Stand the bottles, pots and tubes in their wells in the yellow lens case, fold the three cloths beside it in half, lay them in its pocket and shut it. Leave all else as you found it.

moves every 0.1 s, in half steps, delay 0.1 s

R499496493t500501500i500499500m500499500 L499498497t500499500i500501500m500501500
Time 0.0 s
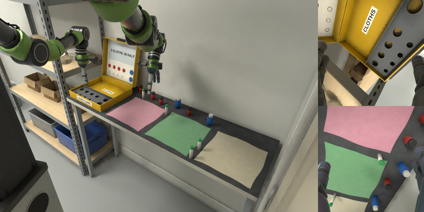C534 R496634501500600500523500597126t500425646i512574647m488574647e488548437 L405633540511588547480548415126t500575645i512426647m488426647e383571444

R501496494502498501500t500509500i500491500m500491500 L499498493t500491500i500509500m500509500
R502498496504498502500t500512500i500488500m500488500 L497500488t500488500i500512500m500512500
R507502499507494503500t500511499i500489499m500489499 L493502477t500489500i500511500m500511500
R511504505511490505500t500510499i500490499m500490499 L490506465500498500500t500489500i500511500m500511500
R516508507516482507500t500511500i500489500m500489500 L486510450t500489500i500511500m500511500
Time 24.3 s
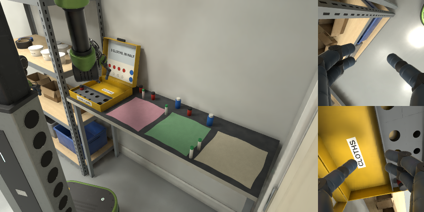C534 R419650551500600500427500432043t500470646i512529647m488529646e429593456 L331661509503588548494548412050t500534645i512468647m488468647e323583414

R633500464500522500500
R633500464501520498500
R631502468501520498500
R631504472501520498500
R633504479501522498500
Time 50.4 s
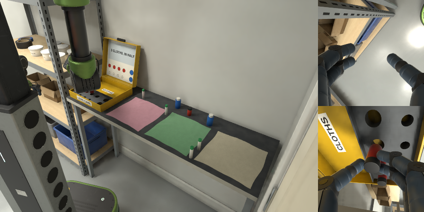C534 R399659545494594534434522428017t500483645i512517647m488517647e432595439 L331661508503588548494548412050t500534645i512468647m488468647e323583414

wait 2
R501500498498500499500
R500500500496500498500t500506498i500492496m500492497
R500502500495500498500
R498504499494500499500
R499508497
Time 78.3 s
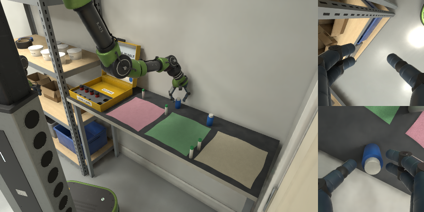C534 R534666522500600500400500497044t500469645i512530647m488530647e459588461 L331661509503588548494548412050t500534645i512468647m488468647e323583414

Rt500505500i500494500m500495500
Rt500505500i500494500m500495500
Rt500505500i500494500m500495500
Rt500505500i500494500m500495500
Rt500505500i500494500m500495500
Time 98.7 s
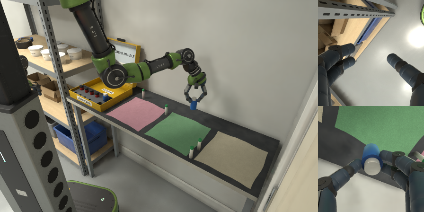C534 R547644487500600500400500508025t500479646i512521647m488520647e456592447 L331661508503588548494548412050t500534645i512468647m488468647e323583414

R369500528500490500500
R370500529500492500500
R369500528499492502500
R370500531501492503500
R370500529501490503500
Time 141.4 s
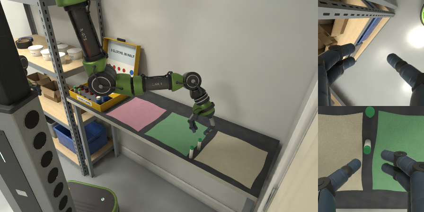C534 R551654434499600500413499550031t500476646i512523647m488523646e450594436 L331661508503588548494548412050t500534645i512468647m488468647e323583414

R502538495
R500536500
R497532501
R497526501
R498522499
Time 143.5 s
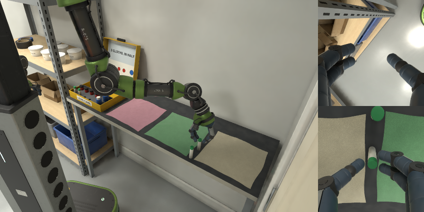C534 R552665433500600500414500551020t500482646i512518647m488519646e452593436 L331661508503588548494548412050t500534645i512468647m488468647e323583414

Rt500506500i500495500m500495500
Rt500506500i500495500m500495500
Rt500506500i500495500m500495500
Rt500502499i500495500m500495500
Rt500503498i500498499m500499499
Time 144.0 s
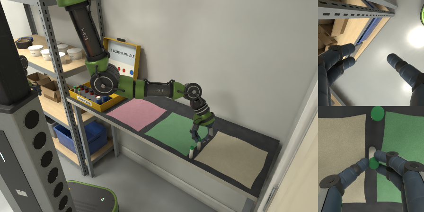C534 R552665433500600500414500551006t500489647i512513647m488513647e452593436 L331661508503588548494548412050t500534645i512468647m488468647e323583414

Rt500507497i500496498m500497498
Rt500509496i500495497m500497498
Rt500507497m500496498
hold
Ri500494498
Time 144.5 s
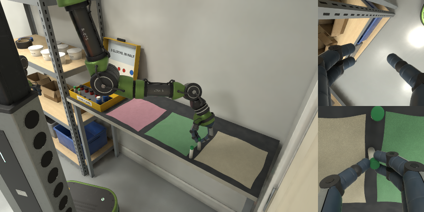C534 R552665433500600500414500551004t500491645i512513647m488512646e452593436 L331661508503588548494548412050t500534645i512468647m488468647e323583414

Rm500495499
hold
hold
R498496499
R498490499
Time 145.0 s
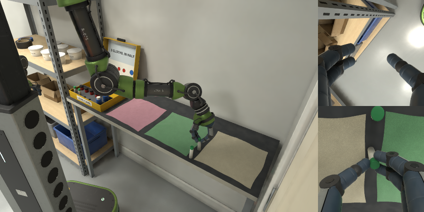C534 R552665433500600500414500551004t500491645i512513647m488512647e452593436 L331661508503588548494548412050t500534645i512468647m488468647e323583414

R498482499
R497472501
R497462501
R497452501
R497446503
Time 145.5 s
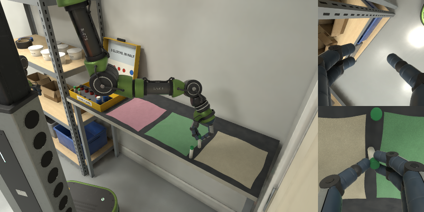C534 R552660433500600500414500551004t500491645i512513647m488512647e451594436 L331661508503588548494548412050t500534645i512468647m488468647e323583414

R492442507
R485444519500496500500
R475450535502492501500
R465460552502488501500
R455468570500484500500
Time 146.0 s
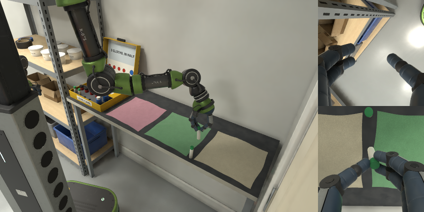C534 R549650437500600500413500549004t500491645i512513647m488512647e449594436 L331661508503588548494548412050t500534645i512468647m488468647e323583414

R443476586500480500500
R435484600500478500500
R430488606500476500500
R428490610502474501500
R427490612502474501500
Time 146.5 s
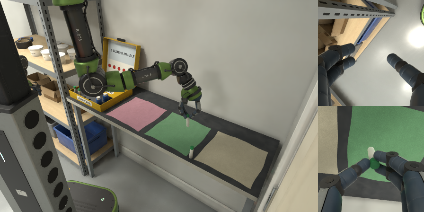C534 R538646455501600499407501536004t500491645i512513647m488512647e440595436 L331661508503588548494548412050t500534645i512468647m488468647e323583414

R427490612502474501500
R425490611502474501500
R423492610501474503500
R419492606502474501500
R415492600502474501500t500505499m500495498
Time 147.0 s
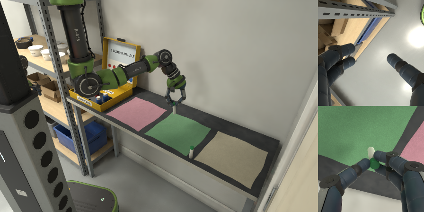C534 R523644478500600500402500518004t500491645i512513647m488512647e433595434 L331661508503588548494548412050t500534645i512468647m488468647e323583414

R407492594502472501500
R401494587501472503500
R395496582501472503500
R392496578502472501500
R387496574502472501500
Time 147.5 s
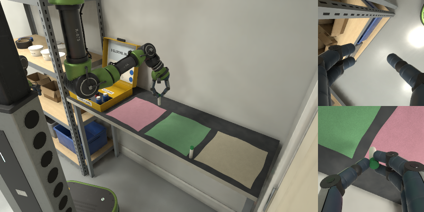C534 R503642496500600499400500499004t500490646i512512647m488512646e431595431 L331661508503588548494548412050t500534645i512468647m488468647e323583414

R387496574502472501500
R387496574502472501500
R385496573501472503500
R385496573501472503500
R386496571501472503500
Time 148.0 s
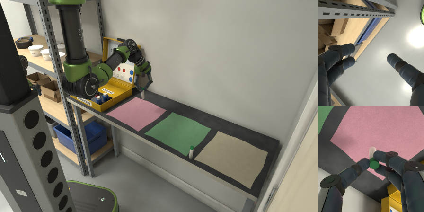C534 R481642511501600500402501480004t500490646i512512647m488512646e431595428 L331661508503588548494548412050t500534645i512468647m488468647e323583414

R385496569501472503500
R384498566501472503500
R380498560499474502500
R377498552498474504500
R375498542498476504500
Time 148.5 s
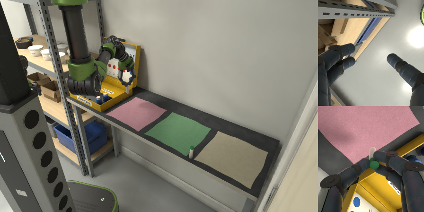C534 R457641524501600499408500461004t500490646i512512647m488512646e434595432 L331661508503588548494548412050t500534645i512468647m488468647e323583414

R372500534499476506500
R370500529499476506500
R368502524498476505500
R367502521498478505500
R367502521498478505500
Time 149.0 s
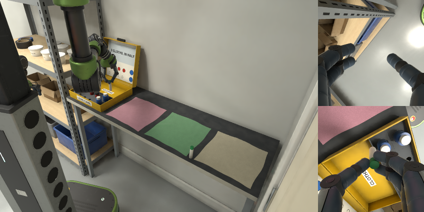C534 R431642531498600498416498446004t500490646i512512647m488512646e434595438 L331661508503588548494548412050t500534645i512468647m488468647e323583414

R367500521498478505500
R367500521498478505500
R375504518496478505500
R387508517496480505500
R406512512496484505500
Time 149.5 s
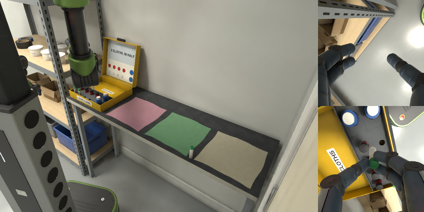C534 R405642535496600495425494434004t500490646i512512647m488512646e429594447 L331661509503588548494548412050t500534645i512468647m488468647e323583414

R425516510498488504500
R447524506498490504500
R465530504
R482534501
R494538499
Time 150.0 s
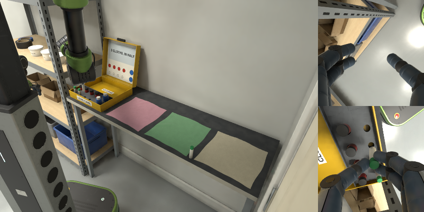C534 R391647537495600493431492429004t500490646i512512647m488512646e424593453 L331661509503588548494548412050t500534645i512468647m488468647e323583414

R499538497
R501534498
R501530498
R501524498
R501518498
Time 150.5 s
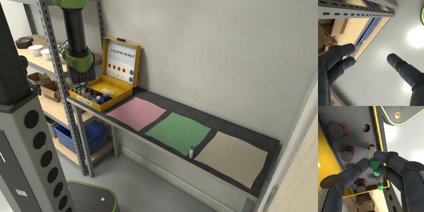C534 R391654537495600493431491428004t500490646i512512647m488512646e424593453 L331661509503588548494548412050t500534645i512468647m488468647e323583414

R501512498
hold
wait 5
R502498496
hold
hold
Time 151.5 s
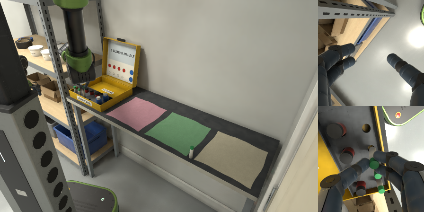C534 R391656537495600493431491428004t500490646i512512647m488512646e424593453 L331661509503588548494548412050t500534645i512468647m488468647e323583414

hold
R501500498503500499500
R501502498506500496500
R500502496510500493500
R498504495510500493500
R500504496
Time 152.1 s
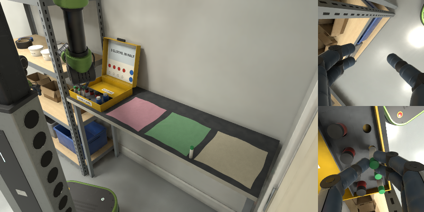C534 R391656537496600496431494428004t500490646i512512647m488512646e424593452 L331661509503588548494548412050t500534645i512468647m488468647e323583414

R499508497t500506497
R501510498
R500514500
R500514500
R500514500
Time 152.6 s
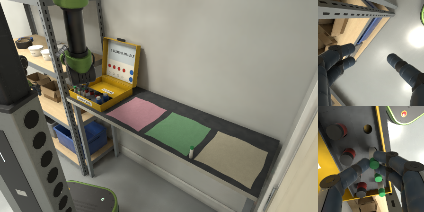C534 R391659537498600498431498428004t500491646i512512647m488512646e424593452 L331661509503588548494548412050t500534645i512468647m488468647e323583414

R501514498
R501514498
R501514498
R501514498
R501514498
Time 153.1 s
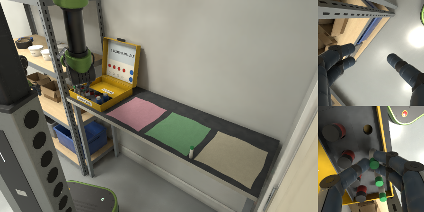C534 R391661537498600498431498428004t500491646i512512647m488512646e424593452 L331661508503588548494548412050t500534645i512468647m488468647e323583414

R501512498
hold
hold
R501498498
hold
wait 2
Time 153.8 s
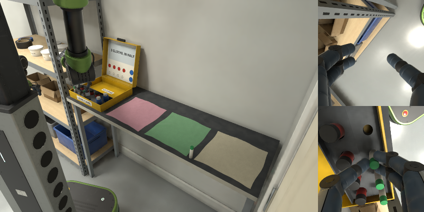C534 R391663537498600498431498428004t500491645i512512646m488511646e424593452 L331661508503588548494548412050t500534645i512468647m488468647e323583414

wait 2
Rt500503499i500497499m500497499
Rt500501500i500499500m500499500
Rt500499500i500501500m500501500
Rt500498500i500503500m500503500
Rt500496500i500504500m500504500
Rt500492500i500507500m500507500
Rt500487500i500511500m500512500
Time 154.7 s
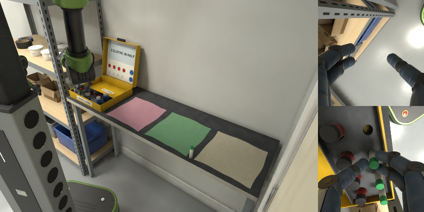C534 R391663537498600498431498428011t500487646i512516647m488515646e424593452 L331661509503588548494548412050t500534645i512468647m488468647e323583414

Ri500507500m500508500
Rm500504500
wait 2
R501498498
R501496498
R502492496
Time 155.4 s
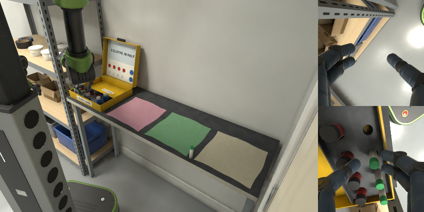C534 R391663537498600498431498428032t500475646i512524647m488523646e424593452 L331661509503588548494548412050t500534645i512468647m488468647e323583414

R502486496
R501480498
R501470498
R501460498
R505452498
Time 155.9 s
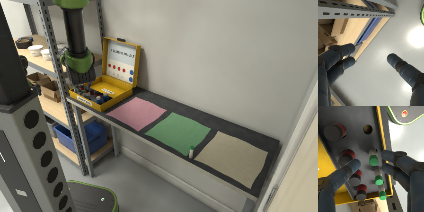C534 R391659537498600498431498428032t500475646i512524647m488523646e424593452 L331661509503588548494548412050t500534645i512468647m488468647e323583414

R515450496500502500500
R529452494500504500500
R549460489500508500500
R568468487500512500500
R589478483501516498500
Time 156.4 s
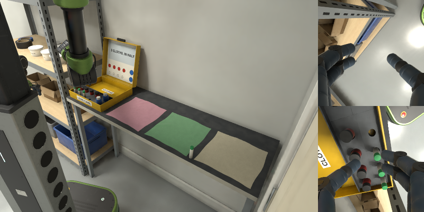C534 R396650536498600499429497430032t500475646i512524647m488523646e426594449 L331661509503588548494548412050t500534645i512468647m488468647e323583414

R606486480501518498500
R620494478501520498500
R628498475501522498500
R631498474501524498500
R631498474502524496500
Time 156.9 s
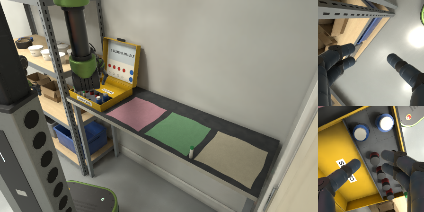C534 R418648532498600499420498440032t500475646i512524647m488523646e432595441 L331661508503588548494548412050t500534645i512468647m488468647e323583414

R630498476502522496500
R629500473500522496500
R628500470499522497500
R627500463501524498500
R624500455501526498500
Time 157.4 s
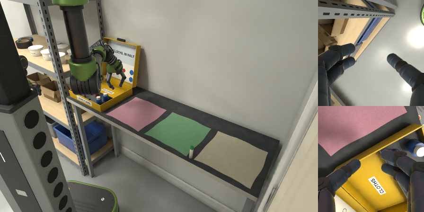C534 R445648527499600499411499454032t500475646i512524647m488523646e434595434 L331661508503588548494548412050t500534645i512468647m488468647e323583414

R621500447501526498500
R616500439499528497500
R612500432499528497500
R608500426499530497500
R609500424501530498500
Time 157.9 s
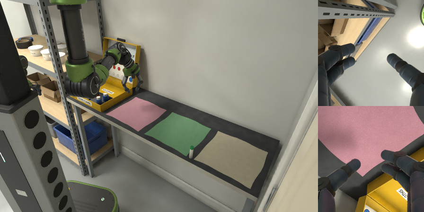C534 R469648516499600500404499471032t500475646i512524647m488523646e433595428 L331661508503588548494548412050t500534645i512468647m488468647e323583414

R608500422501530498500
R609500420499530497500
R608500422499530497500
R608500422499528497500
R606500421499528497500
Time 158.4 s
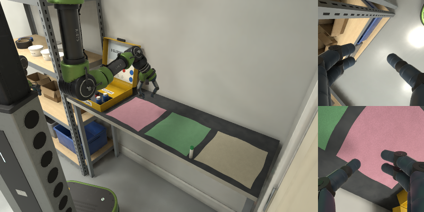C534 R491648501499600500400499492032t500475646i512524647m488523646e429595426 L331661508503588548494548412050t500534645i512468647m488468647e323583414

R605500420499530497500
R598500415499530497500
R592502408498530499500
R582502401498530499500
R575502393498530499500
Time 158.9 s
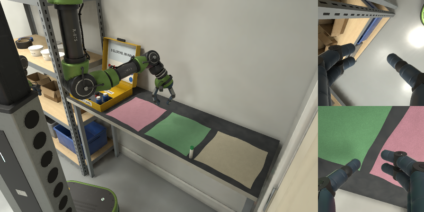C534 R512649484499600500401499512032t500475646i512524647m488523646e429595430 L331661508503588548494548412050t500534645i512468647m488468647e323583414

R565502387499530497500
R558504382499528497500
R551504378499528497500
R549504377498528499500
R549504377498528499500
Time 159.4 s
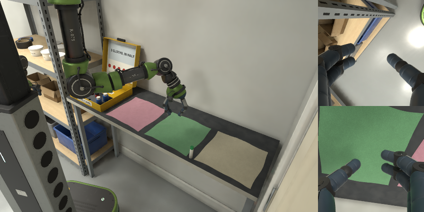C534 R524649461500600500405500532032t500475646i512524647m488523646e429595432 L331661508503588548494548412050t500534645i512468647m488468647e323583414

R549504377498530499500
R550504376498530499500
R548504379498528499500
R546506385498526499500
R540512397498524499500
